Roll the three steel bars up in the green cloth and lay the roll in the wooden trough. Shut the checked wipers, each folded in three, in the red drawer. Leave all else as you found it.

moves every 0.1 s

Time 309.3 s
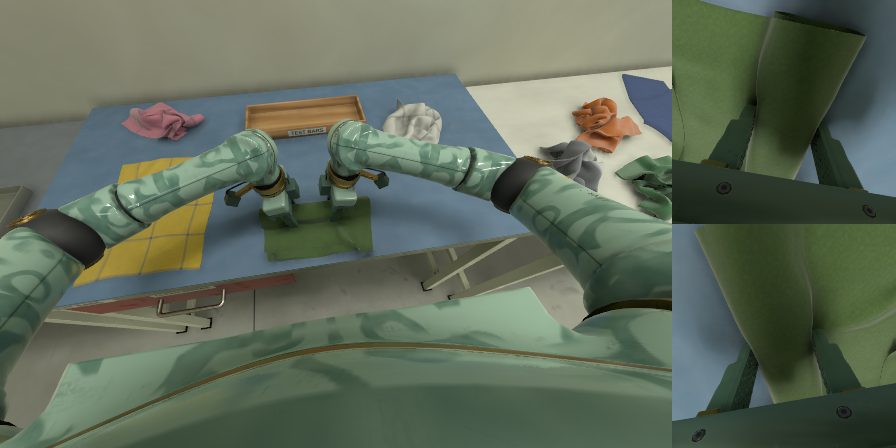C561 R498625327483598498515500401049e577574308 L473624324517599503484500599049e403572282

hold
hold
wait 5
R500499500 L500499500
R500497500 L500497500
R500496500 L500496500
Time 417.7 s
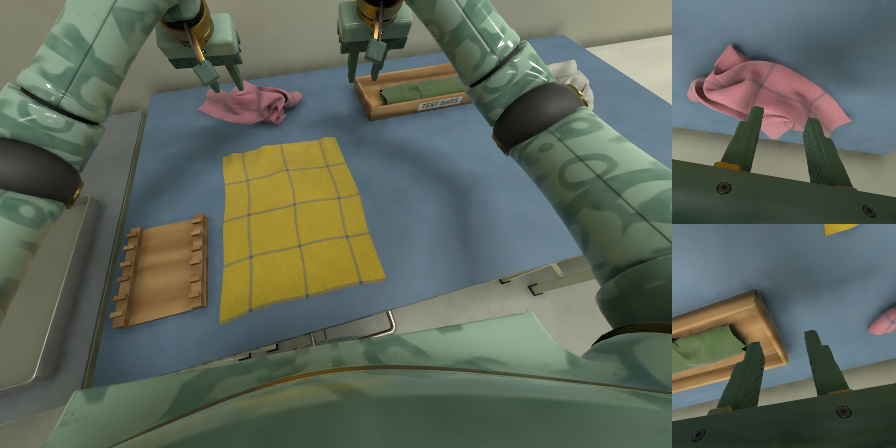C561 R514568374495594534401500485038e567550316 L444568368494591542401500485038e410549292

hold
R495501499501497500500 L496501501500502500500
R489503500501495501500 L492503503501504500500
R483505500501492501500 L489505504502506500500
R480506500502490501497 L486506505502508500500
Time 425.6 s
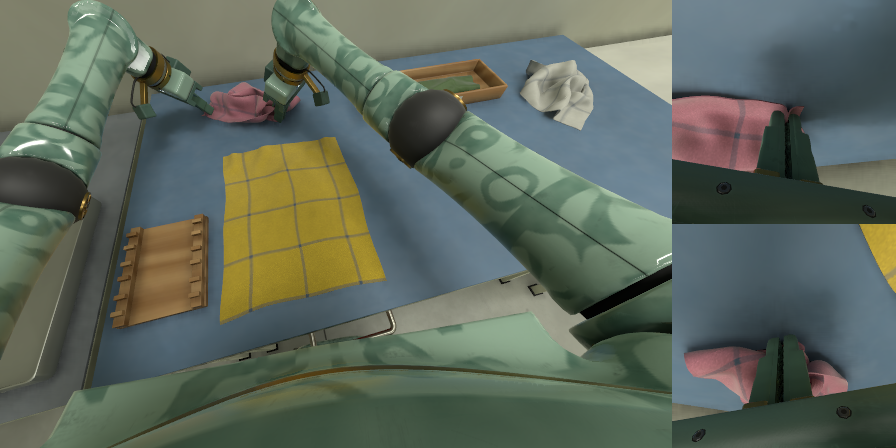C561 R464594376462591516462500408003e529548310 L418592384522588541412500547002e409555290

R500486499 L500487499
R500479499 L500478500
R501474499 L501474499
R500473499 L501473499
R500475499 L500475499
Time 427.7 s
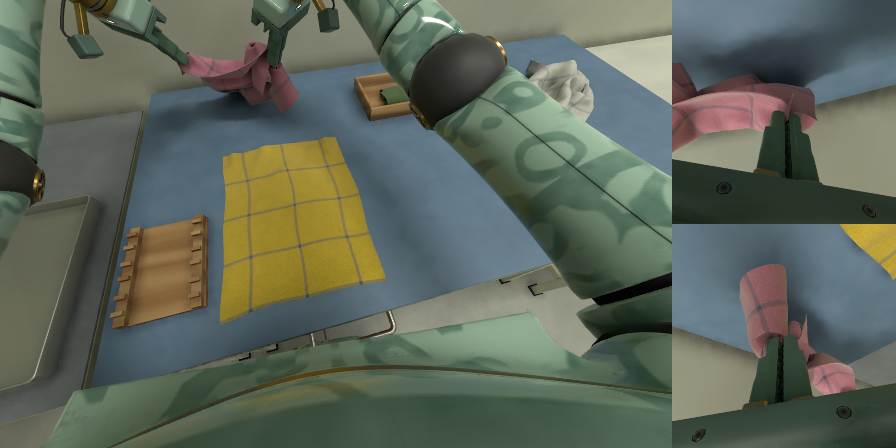C561 R469560377459589518459500409003e533536313 L422559378524586546412500547002e404546289

R510459499502502503500 L510461486503501498500
R511461500501501503500 L510461487503501498500
R510464500501501503500 L508465488503500498500
R508469500501502502500 L508470490
R506478500 L506478492501500499500
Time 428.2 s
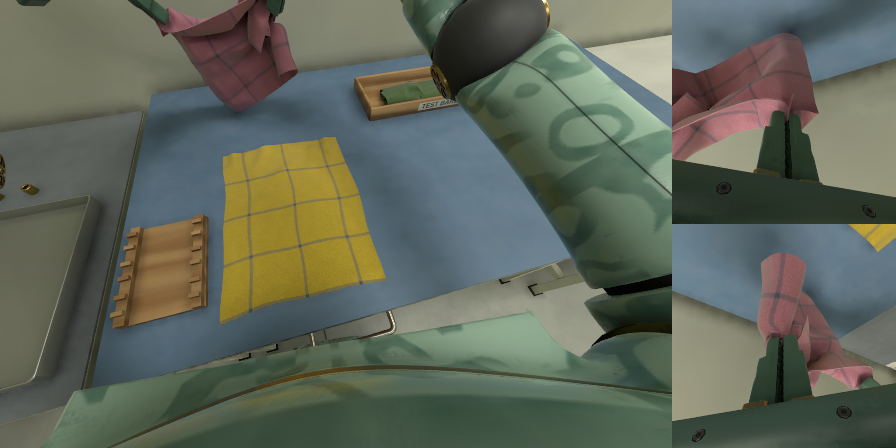C561 R474541377456587522456500410003e537528314 L427540372527583550412500547002e401539288

R504486500 L504486495501500499500
R502492500501500501500 L502493497
hold
hold
hold
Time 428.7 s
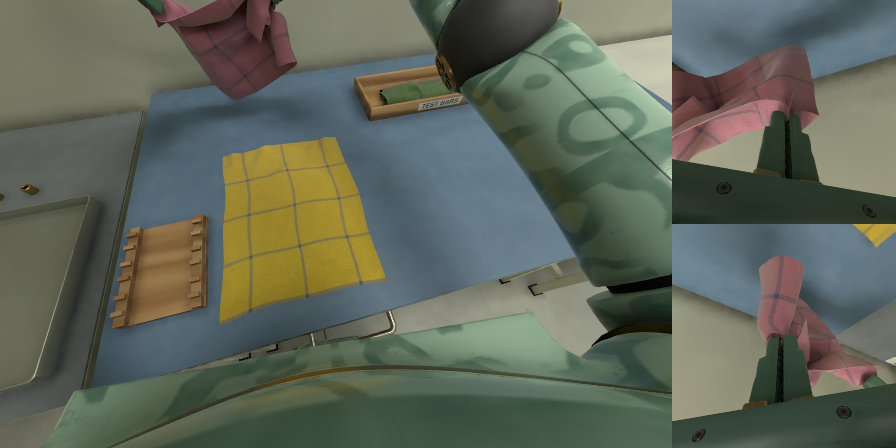C561 R475538377455586522456500410003e537526314 L428538371527582550412501547002e400538288

hold
R500496498 L500496499
R500488498e500485496 L500488498501500500500e501488497
R500479498e498471491 L501479498e503478494
R501473497e495465488 L501474497e506473495
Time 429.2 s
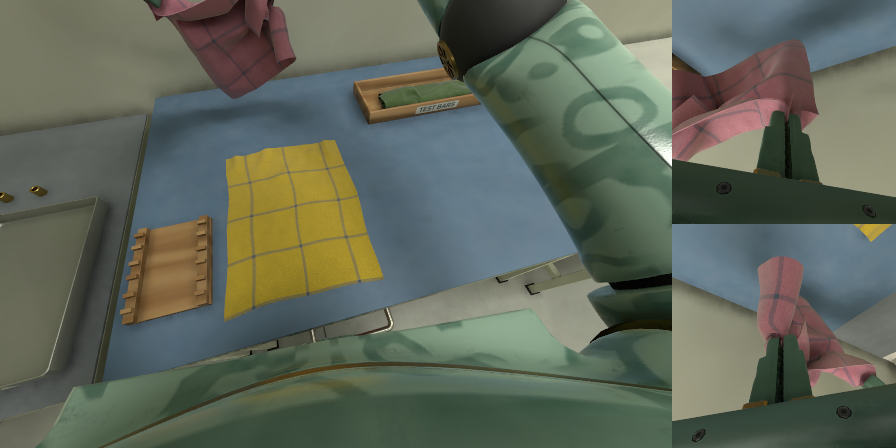C561 R474536379455586522457500410003e536524315 L428536373528582551412500547002e400537289

R501475498e493465487 L501476498e507474496
R500480501e491464486 L500480501e507476496
R500485502e490465486 L499486501e506480496
R500494501e492477490 L499494500e504489497
R500500501 L500500500e502498500
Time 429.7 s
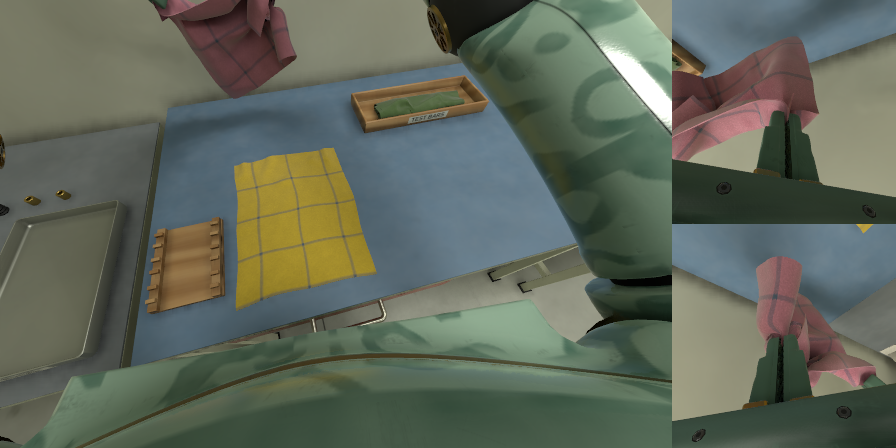C561 R474538384455586522457500410003e531516312 L427538378528582551412500547002e403536292

L501502501e500500502
hold
hold
hold
hold
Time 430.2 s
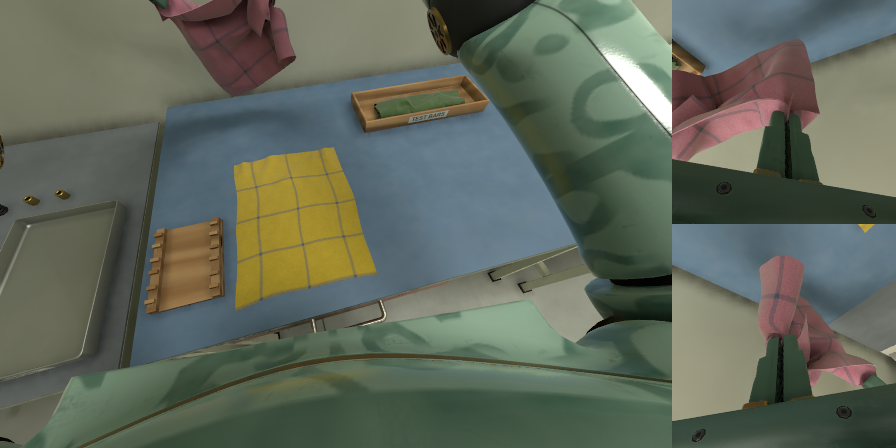C561 R474539384455586522456500410003e531516312 L427538378527582551412500547002e403535292

hold
hold
hold
hold
hold
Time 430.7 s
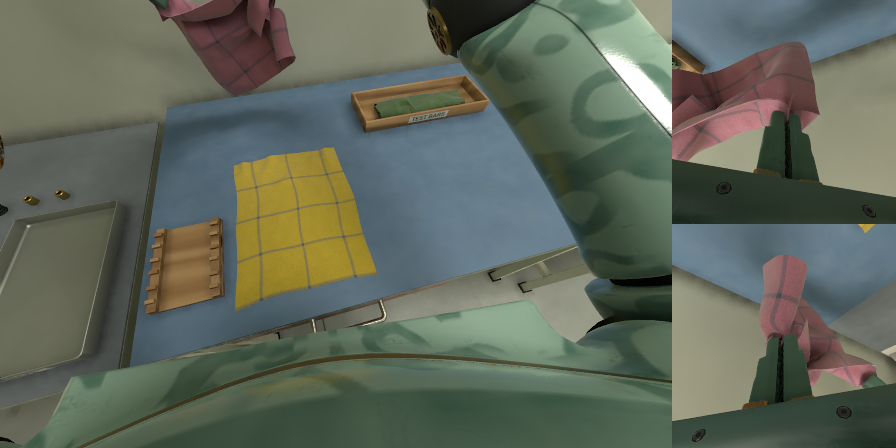C561 R474539384455586522456500410003e531516312 L427538378527582551412500547002e403535292

hold
L500499499
hold
hold
hold
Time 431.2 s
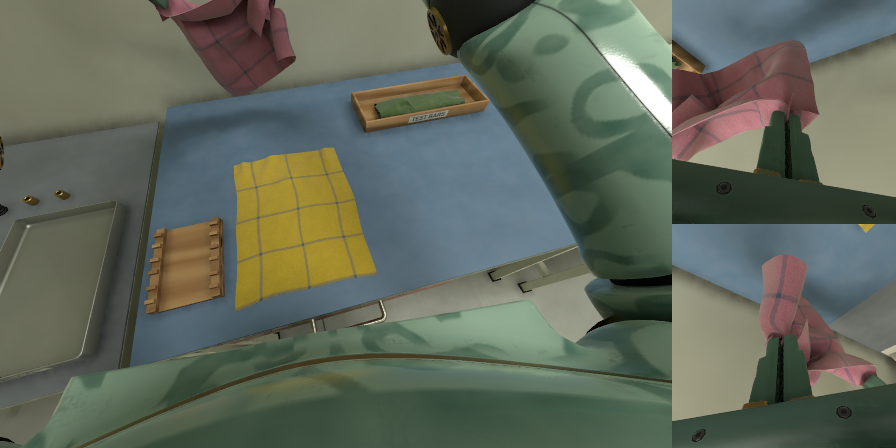C561 R474539384455586522456500410003e531516312 L427538378528582551412500547002e403535292

hold
hold
hold
hold
hold
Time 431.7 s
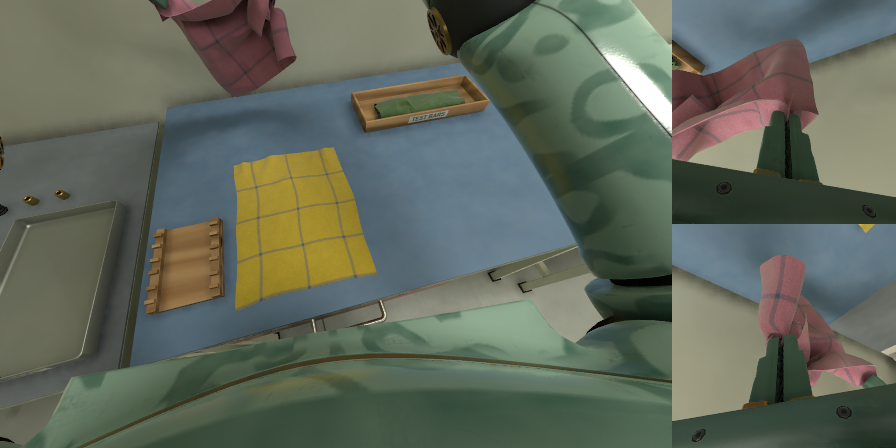C561 R474539384455586522456500410003e531516312 L427538378528582551412500547002e403535292

hold
hold
hold
hold
hold
hold
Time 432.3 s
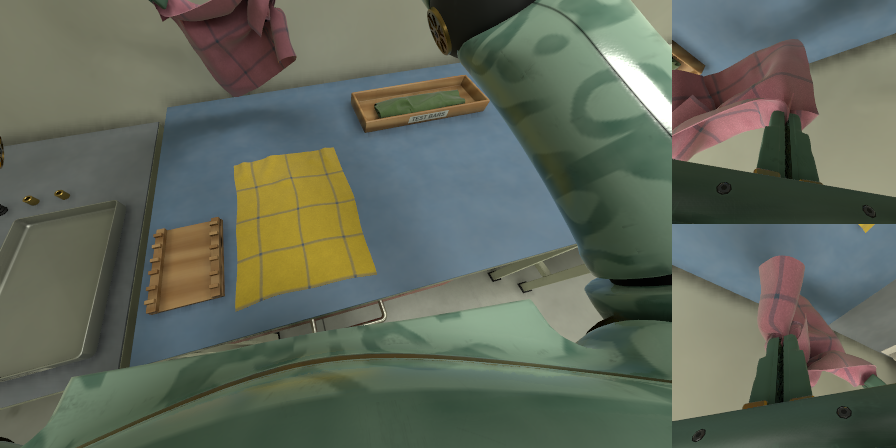C561 R474539384455586522456500410003e531516312 L427538378528582551412500547002e403535292

hold
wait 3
R504498492500501500500 L505499493499501501500
R509498485500502500500 L510498486499502501500
R516498477499502500500 L516498479499503501500
R521497469499503500500e533533511 L519497472499504501500
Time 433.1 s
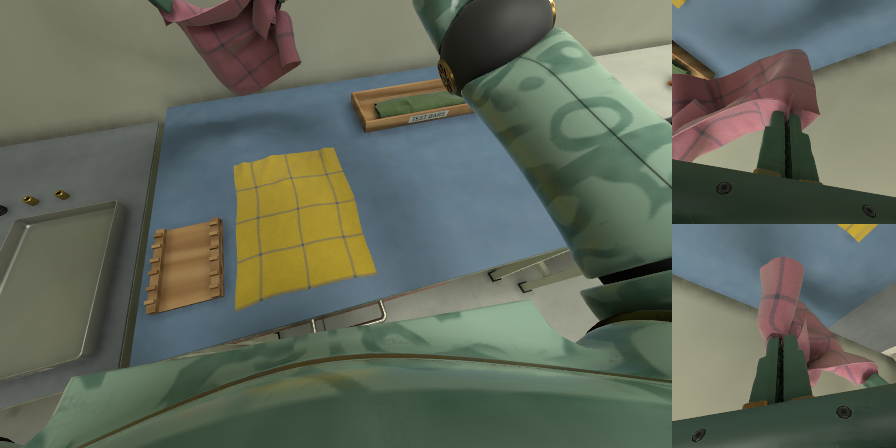C561 R478538376456586524454501411003e539528316 L432538371528583549413499550002e401537290

R525496462499504500500 L523496465498505501500
R528497458499504500500 L527496461497506501500
R529497456499504500500 L529496459497506501500
R530497454498504500500 L530496458497506501500
R529497455498503499500 L529497459497506501500
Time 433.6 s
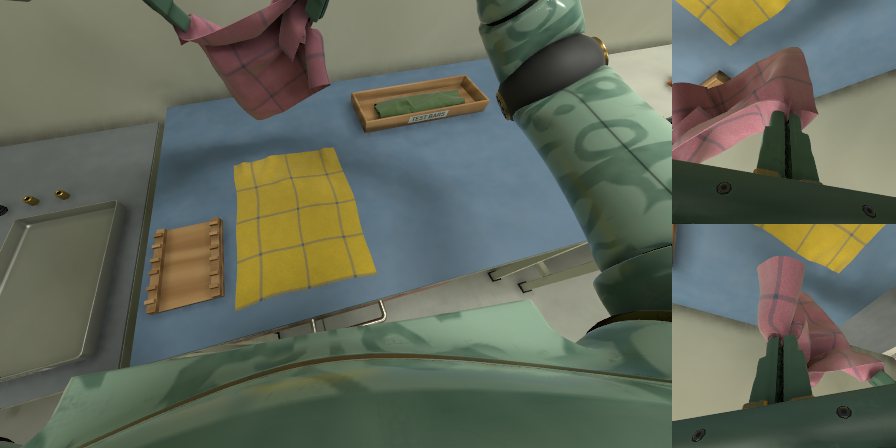C561 R494536354457586528446501416003e563539319 L447536350530585543419499558002e394537286

R528497457498503499500 L527496461498506501500e495494496
R525497462498504500500 L524496465498506501500
R521497467499503500500 L521497469498505501500
R516498475499502499500e519493496 L516498477498504500500
R511498483e512496497 L510499485
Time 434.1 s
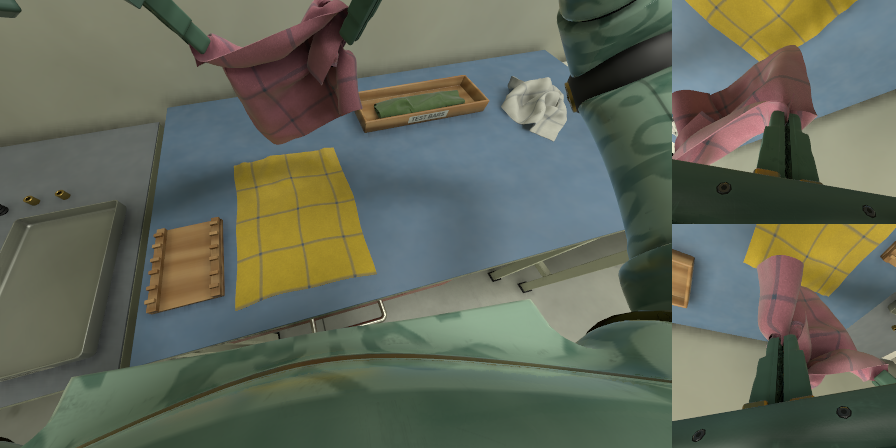C561 R505535337460587530442501419003e581534317 L458535334532587538424499565002e392533284

R506499491499501500500 L505499492
L502498497500501500500
hold
hold
hold
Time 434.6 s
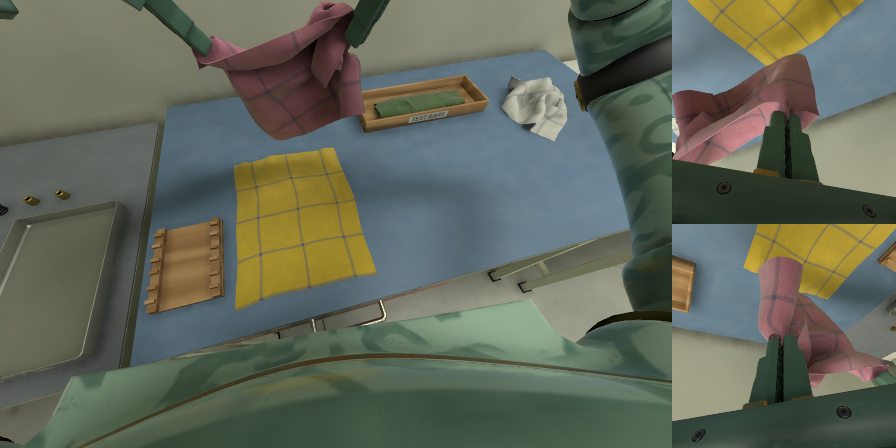C561 R506535336460587529441500419003e583534316 L459535333532587538424500566002e392532284

R500498499
R500495499e508486496 L501495498e497489496
R500489498e514472492 L501489498e494476491
R501482497501500500500e514465489 L500482497e494469488
R501478498e512463488 L499478498e496467488
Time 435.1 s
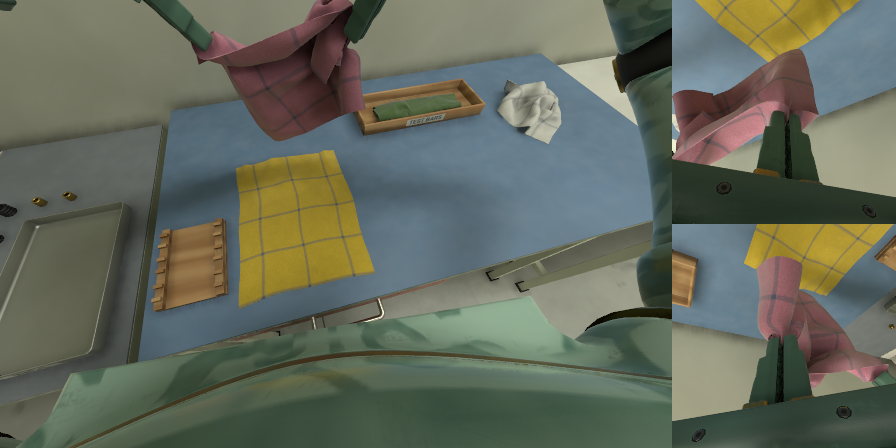C561 R506534337460587530441501419003e587528316 L459534335532587538424499566002e390528283

R500474499e509461488 L500474499e498465489
R500474499e507464489 L500474499e500467490
R500475500e505468490 L500476499e500470491
R501476500e504470491 L500477499e501471492
R500478500e503472492 L500477500501500500500e501473493
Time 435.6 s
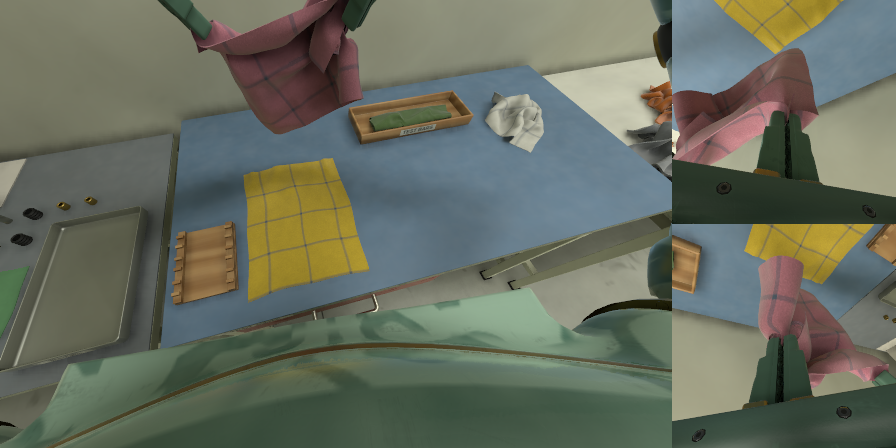C561 R505532342460587530441500419003e590520314 L458533339533587538425500566002e389522282

R500477500e503472492 L500477500e501473493
R500478499e502473493 L500478500e501475494
R500478499e502474493 L500478499e502475495
R500480500e502477494 L500481499e501477496
R500483500e501480495 L500483500e501480497
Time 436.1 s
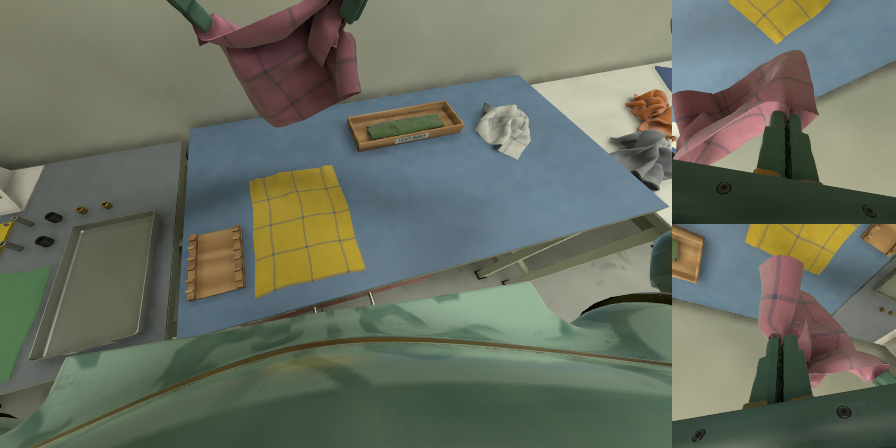C561 R504532346460587530441500419003e590518314 L457532343532586539424499565002e389520283

R500484500e501482496 L500484500e501482497
R500481500e501478495 L500481500e501479497
R500479499e502474494 L500479500e502475496
R500481499e502476495 L500482499e501477496
R500485500e502479496 L500485500499500500500e500480496
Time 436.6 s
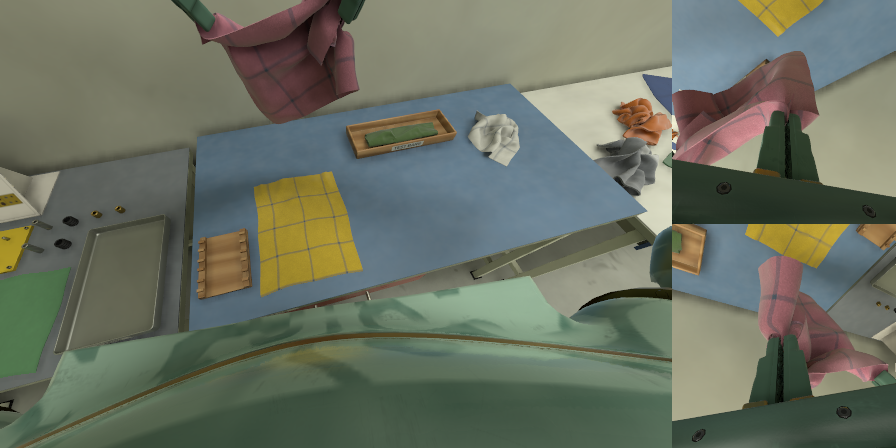C561 R504533349460587530441500419003e590516315 L457534346532586539424499565002e389519284

R500489501e502483496 L499490501e500484497
Re502491498 Le500492498
hold
hold
hold
hold
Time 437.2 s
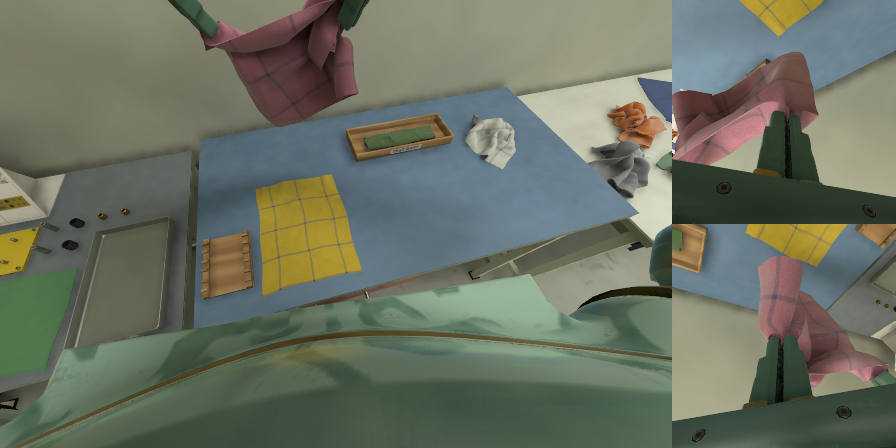C561 R504535350460587530441500419003e590515314 L457536347532587538424500565002e389518283

hold
B500499500
B500495501
B500488501
B500481502
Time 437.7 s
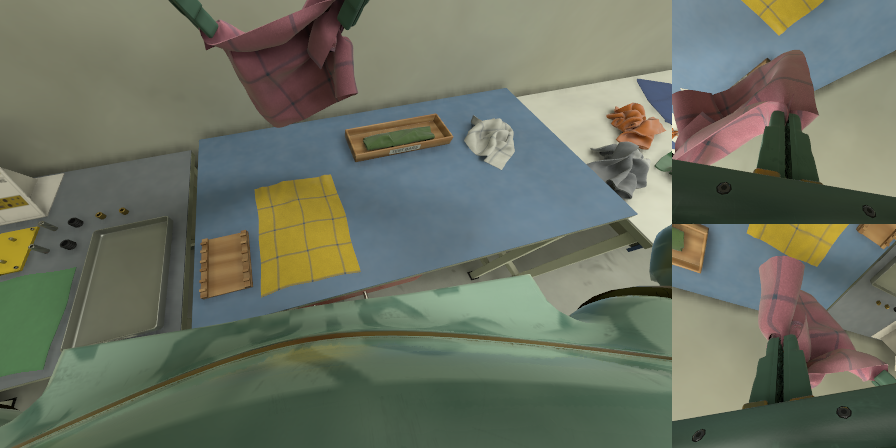C561 R504535350460587530441501419003e591515314 L457536347533587538424500565002e390518284

R504500500 B500475503
B499469503
B499463503
B500458504
B500454505
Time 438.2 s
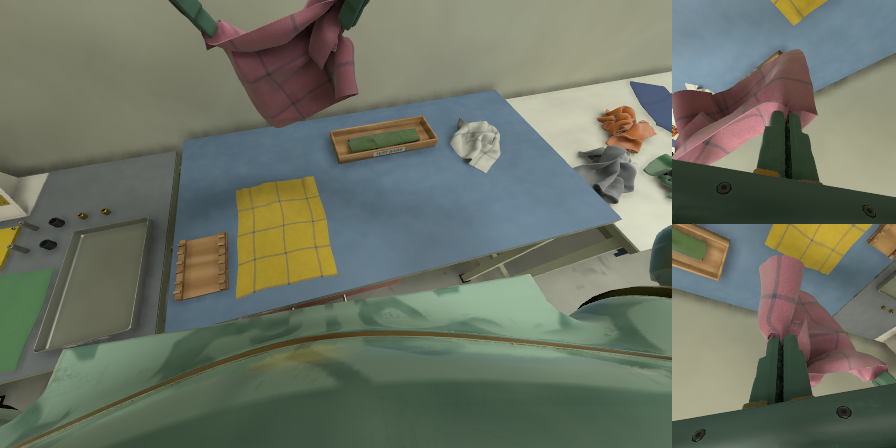C561 R504535350460587530441501419003e591515315 L457536347533587538424500565002e389518284

B499451506
B499448506
B500446505
B500444505
B500444506
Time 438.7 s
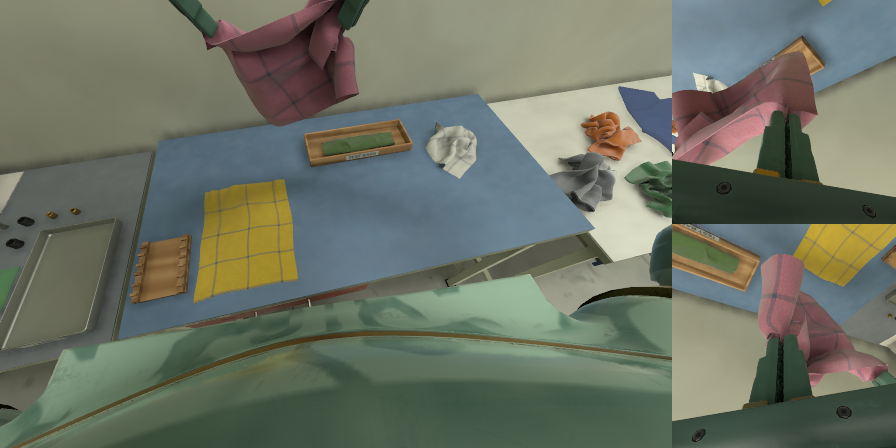C561 R504535350460587530441501419003e593515315 L457536347532587538424500565002e392518284

B499444506
B499445506
B500447506
B500449505
B499452505
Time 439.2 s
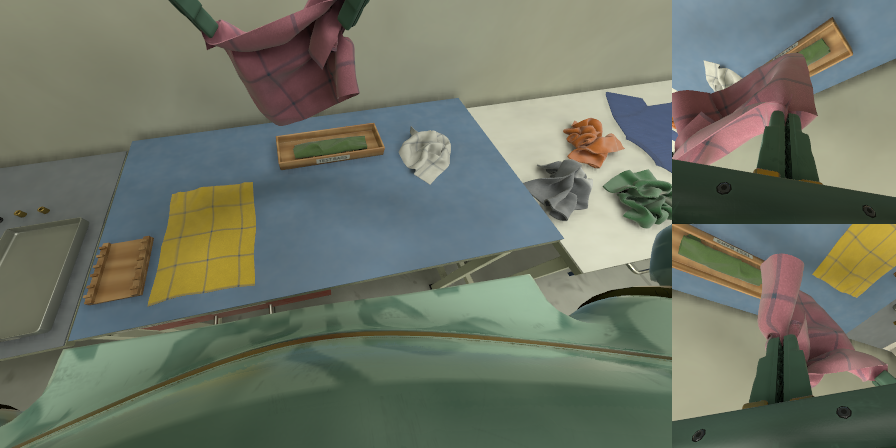C561 R504535350460587530441501419003e593515315 L457535347532587538424500565002e392518284

B499457505
B500461504
B500466503
B500472503
B500479502
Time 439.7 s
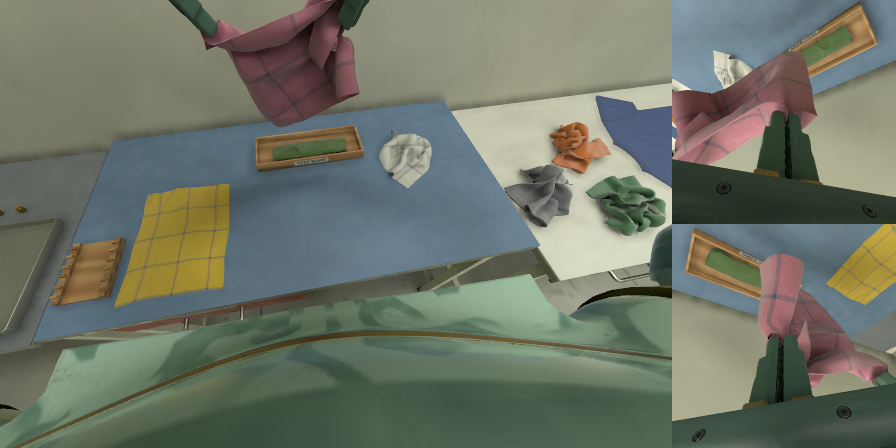C561 R504535350460587530441500419003e591515315 L457536347532587538424500565002e390518283

B500485501
B499491501
hold
hold
hold
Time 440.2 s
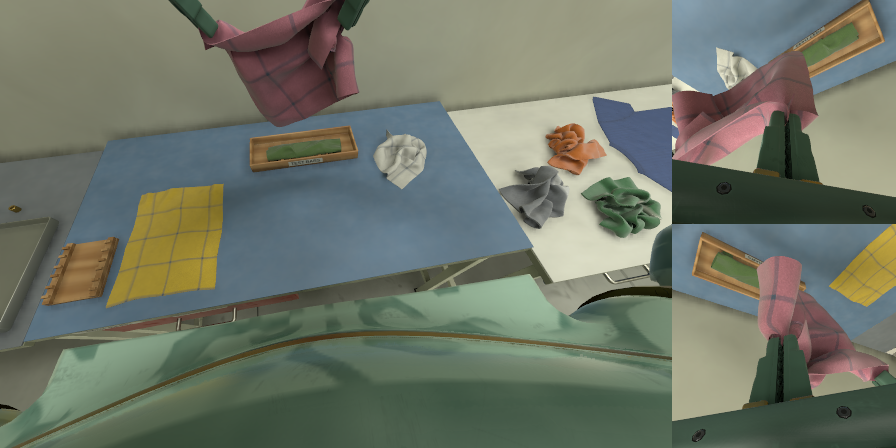C561 R504535350460587530441500419003e590515314 L457536347532587538424500565002e389518283

hold
hold
hold
hold
hold
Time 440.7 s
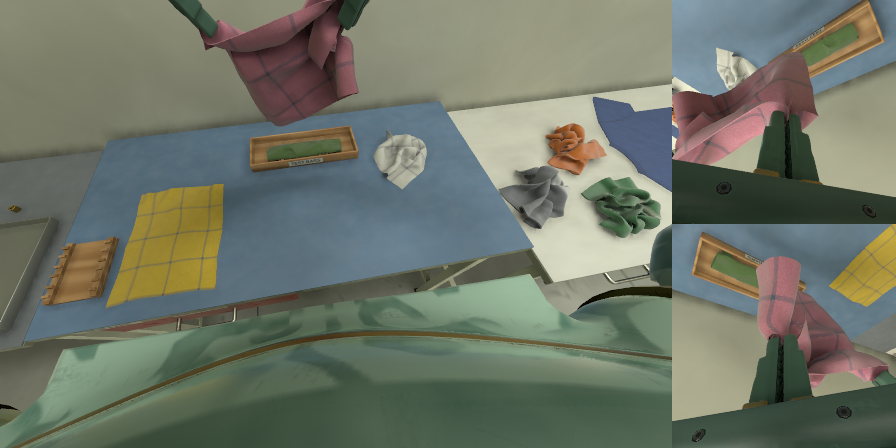C561 R504535350460587530441500419003e590515314 L457536347532587538424500565002e389518283

hold
hold
hold
hold
hold
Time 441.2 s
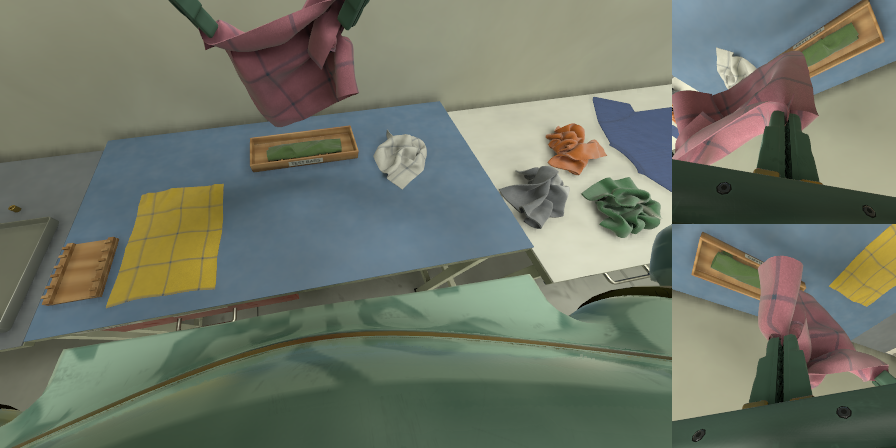C561 R504535350460587530441500419003e590515314 L457536347532587538424500565002e389518283

hold
R502499498500500500523
R504500497500500500540
R505500496500500500540
R505500496500500500520
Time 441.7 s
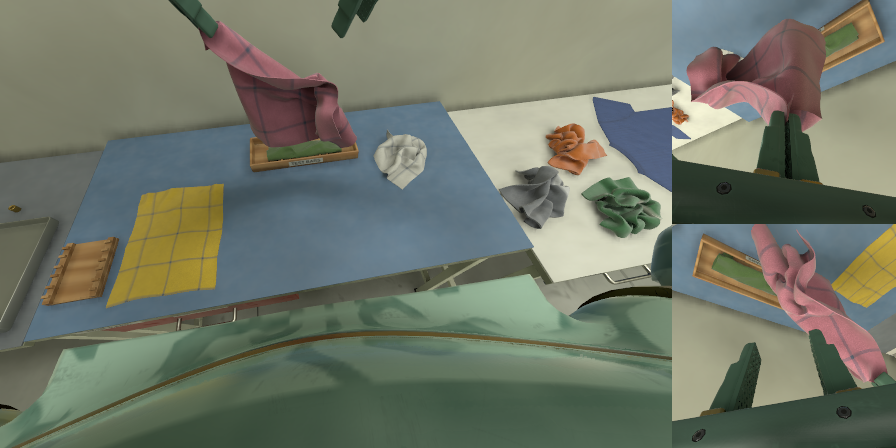C561 R505535349460587530441500419045e592516314 L457536347532587538424500565002e389518283

R504501495 L500500499500501500500
R503503495500498501500 L500500499500502501500
R502508495500496501500 L500500498500504501500
R501513494501495502500 L501500496499507502500
R501518494501494502500 L500501495499510503500
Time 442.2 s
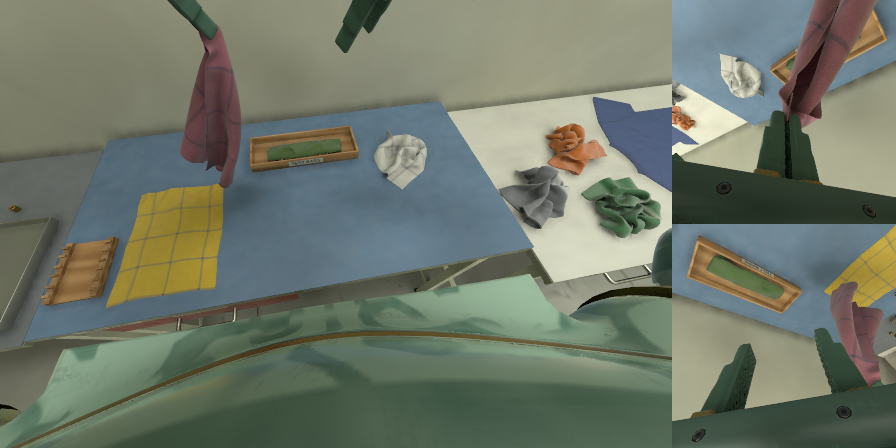C561 R507538346458586528445500417055e595519313 L457536346533587536428499569002e389519284

R501522494501492503500 L500501495499512503500
R500525493501490504500 L500502495498513503500
R500527493501489504500 L501502494498515504500
R500529493501488504500 L501503493498516504500
R501532492501488504503 L500503492498517505500
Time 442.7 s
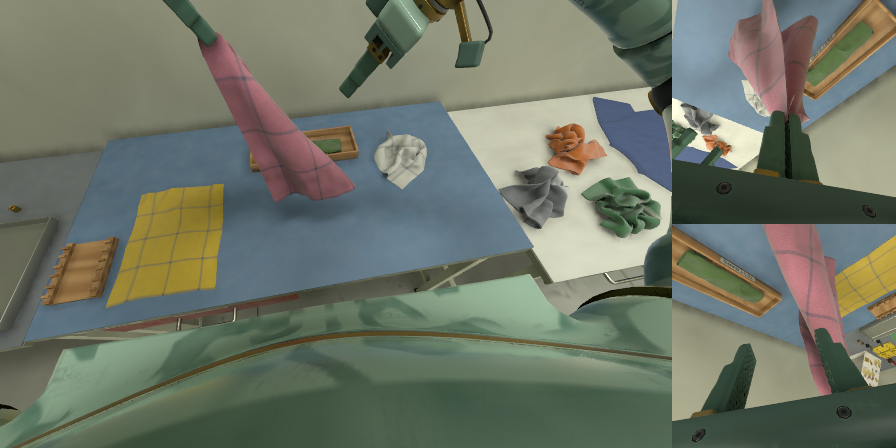C561 R507553343446582521462498407055e601533311 L457537343535591523450497587002e391519285

R501533492501488504500 L499503492498517505500
R500533493501488504500 L499502493498517505500
R500532493501488505500 L500502493498517505500
R500532493501487505500 L500503493499517504500
R500531493501488504500 L499503493499517504500
